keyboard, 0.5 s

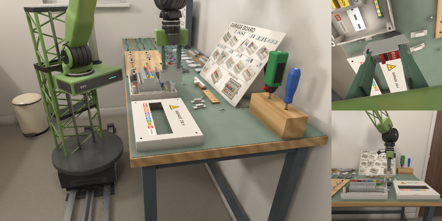R 19 239 835, 1 100 -1, 98 -1 18, 44. Base. Camera 377, 0 45 90, 100 0 0

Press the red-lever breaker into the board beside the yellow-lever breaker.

> a76 f50 w53 x8
